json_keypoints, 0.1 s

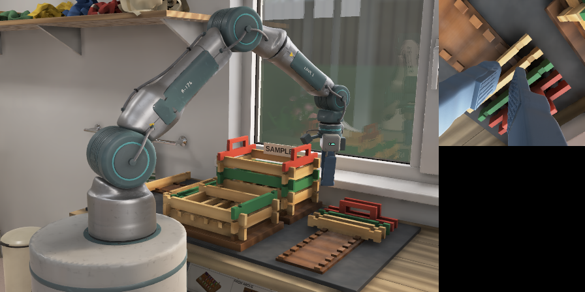R 659 -18 163, -1 0 -100, 64 77 0, 15. Base. Camera -356 -987 526, 54 82 -18, 84 -55 1
{"arm": {"points": [660.6, -18.9, 282.8, 648.3, -31.8, 162.9, 670.5, -4.8, 162.8]}, "base": [0.0, 0.0, 0.000]}

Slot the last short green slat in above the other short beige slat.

{"arm": {"points": [693.0, -32.0, 271.7, 680.1, -42.4, 151.6, 706.5, -19.4, 151.8]}, "base": [0.2, 0.1, 0.000]}
